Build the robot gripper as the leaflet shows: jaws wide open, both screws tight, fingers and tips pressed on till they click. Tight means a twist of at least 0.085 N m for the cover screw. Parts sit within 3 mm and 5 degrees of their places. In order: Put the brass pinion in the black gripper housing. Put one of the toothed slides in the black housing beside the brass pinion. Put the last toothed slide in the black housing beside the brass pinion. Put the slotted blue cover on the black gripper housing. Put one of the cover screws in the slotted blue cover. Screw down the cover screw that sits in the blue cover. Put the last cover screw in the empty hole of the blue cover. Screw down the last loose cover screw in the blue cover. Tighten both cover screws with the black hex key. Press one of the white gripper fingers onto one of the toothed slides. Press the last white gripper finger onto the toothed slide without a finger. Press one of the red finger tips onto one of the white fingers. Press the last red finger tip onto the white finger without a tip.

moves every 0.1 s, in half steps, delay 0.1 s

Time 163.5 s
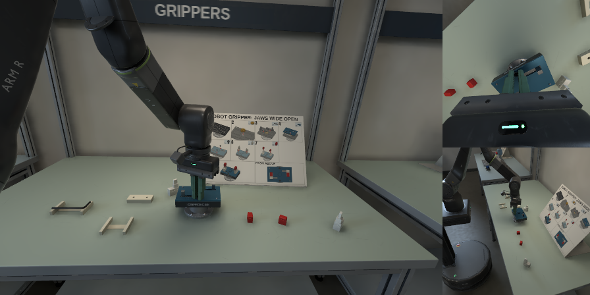C519 R485583378500600500413500549009e450455327

R500498498500606500500
R500498498500606500500
R498498499500606500500
R498498499500606500500
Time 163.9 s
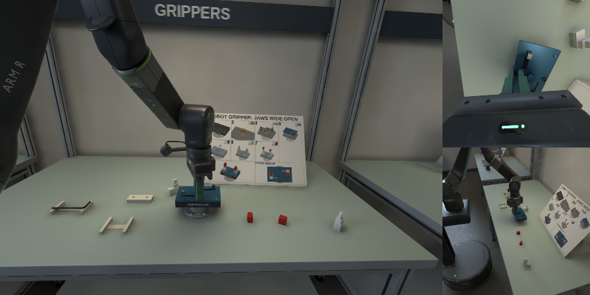C519 R485583378500600500475500597010e450455327

R498500499502606500500
R500500498502606500500
R500498500500606500500
R498498500500606500500
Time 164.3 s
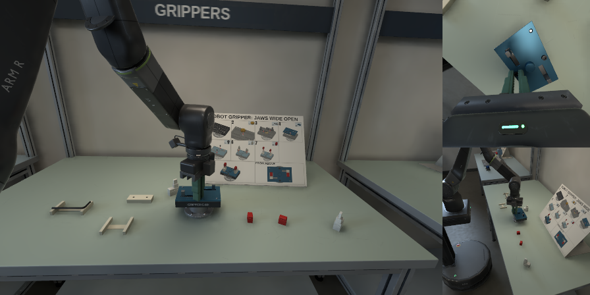C519 R485583378500600500543500590009e450455327

R498498500501606498500
R500498500501606498500
R500498498500598500514
R500498498500562500509
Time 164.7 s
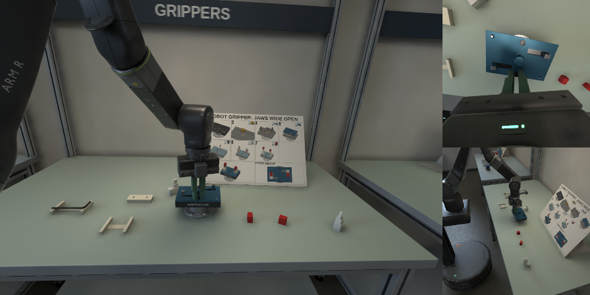C519 R485583378500600500598500522009e450455327

hold
hold
hold
hold
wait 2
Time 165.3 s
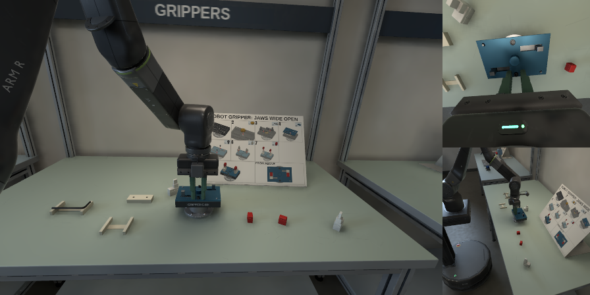C519 R485583378500600500600500504018e450455327

R500488498
R498476499
R491462498505494505500
R481456499506484509505
R465462501507476513500
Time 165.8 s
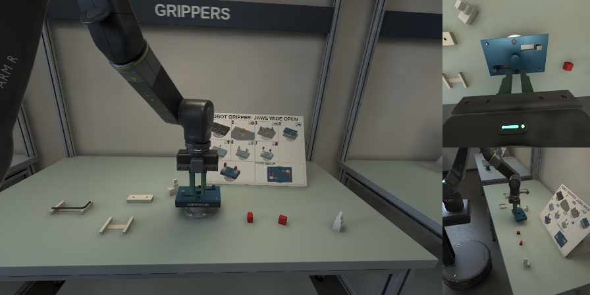C519 R484578378499600501600501506018e449453324

R449474503510470516504
R443482502510468516500
R438488499508468516500
R434492500508466516500
